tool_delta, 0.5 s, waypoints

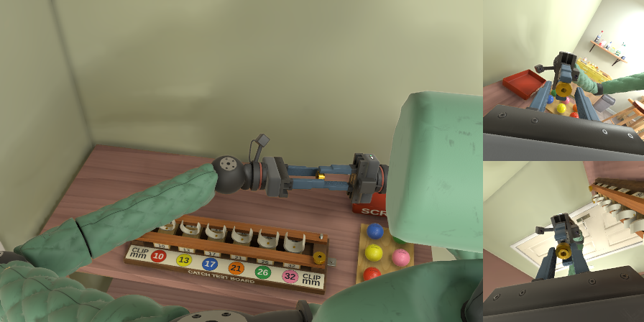R 179 803 827, -99 -12 -6, -10 96 -27, 28. L 162 802 825, 99 12 7, 9 -25 -96, 46. Base. Camera 1022, -1 67 74, 100 1 0

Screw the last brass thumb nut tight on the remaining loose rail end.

R500500501500500500491 L500500503500500500500 B500500500
